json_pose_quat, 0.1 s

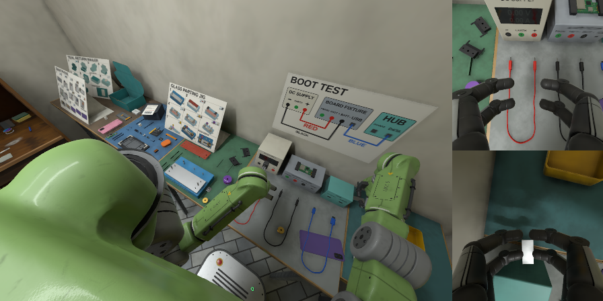R 647 -326 52, 6 -21 -97, -97 -25 -1, 8, tips 18 -14 129, 18 10 128, -18 15 131, -18 -15 131. L 427 89 115, 50 0 -87, 0 -100 0, 38, tips 18 26 131, 18 -28 130, -18 -28 130, -18 27 131. Base. Camera 99 42 703, 54 35 -76, 54 -84 0
{"right": {"position": [0.647, -0.326, 0.052], "rotation": [0.066, 0.785, -0.609, 0.090], "gripper": 0.008, "thumb": [0.018, -0.014, 0.129], "index": [0.018, 0.010, 0.128], "middle": [-0.018, 0.015, 0.131], "ring": [-0.018, -0.015, 0.131]}, "left": {"position": [0.427, 0.089, 0.115], "rotation": [0.001, 0.966, 0.000, 0.259], "gripper": 0.038, "thumb": [0.018, 0.026, 0.131], "index": [0.018, -0.028, 0.130], "middle": [-0.018, -0.028, 0.130], "ring": [-0.018, 0.027, 0.131]}, "base": [0.000, 0.000, 0.000]}

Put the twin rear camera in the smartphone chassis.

{"right": {"position": [0.645, -0.326, 0.080], "rotation": [0.053, 0.836, -0.539, 0.093], "gripper": 0.007, "thumb": [0.018, -0.013, 0.129], "index": [0.018, 0.010, 0.129], "middle": [-0.018, 0.010, 0.128], "ring": [-0.018, -0.010, 0.128]}, "left": {"position": [0.427, 0.085, 0.114], "gripper": 0.032, "thumb": [0.018, 0.023, 0.131], "index": [0.018, -0.023, 0.131], "middle": [-0.018, -0.023, 0.131], "ring": [-0.018, 0.022, 0.131]}}
